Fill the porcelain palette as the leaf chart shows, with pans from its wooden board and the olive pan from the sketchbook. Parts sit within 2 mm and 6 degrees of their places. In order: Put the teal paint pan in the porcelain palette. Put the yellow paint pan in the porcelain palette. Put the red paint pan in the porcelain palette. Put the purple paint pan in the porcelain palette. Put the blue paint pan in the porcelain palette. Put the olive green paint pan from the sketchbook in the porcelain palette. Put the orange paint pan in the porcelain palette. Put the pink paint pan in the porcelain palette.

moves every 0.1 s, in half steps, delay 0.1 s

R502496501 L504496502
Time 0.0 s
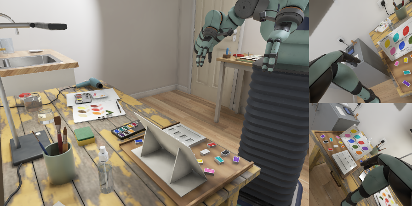C521 R553543485500600500438500421081t513490603i518589604m503589605e566537567 L576528395500600500562500579081t513510603i518411604m503411605e661509406

B504498503
B515494509
L499500497 B529489518
R493504492 B540485526
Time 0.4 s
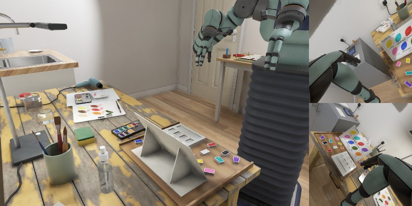C521 R551542482500600500440499420081t513490603i518589604m503589605e563537564 L576526393499600500560501580081t513510603i518411604m503411605e660509404

B548482530
B552481532
B550482531
B544484528
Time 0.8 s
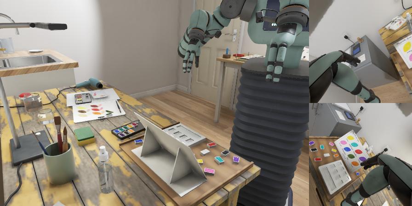C521 R532544457501600500448501415081t513490603i518589604m503589605e540537544 L565528371501600500552499585081t513510603i518411604m503411605e651509393

B533487522
R513490509 B520492513
hold
hold
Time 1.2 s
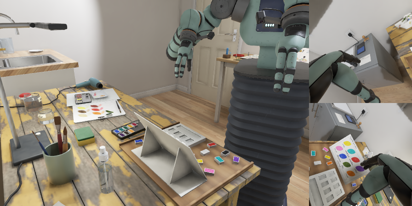C521 R524544443500600501452501412081t513490603i518589604m503589605e524537528 L562528358500600500548499588081t513510603i518411604m503411605e645509384

hold
hold
hold
hold
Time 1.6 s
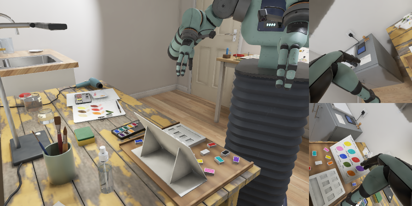C521 R525543444500600500452500412081t513490603i518589604m503589605e524537527 L563527360500600500548500588081t513510603i518411604m503411605e645509384

hold
hold
hold
hold
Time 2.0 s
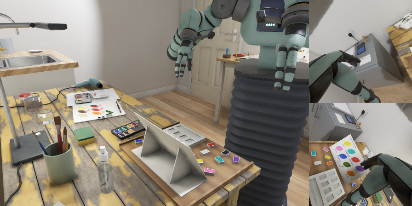C521 R525543444500600500452500412081t513490603i518589604m503589605e524537527 L563528359500600500548500588081t513510603i518411604m503411605e645509384

hold
Ri499500500m500489500
Ri497500500m500467492
Ri496500500m501452473
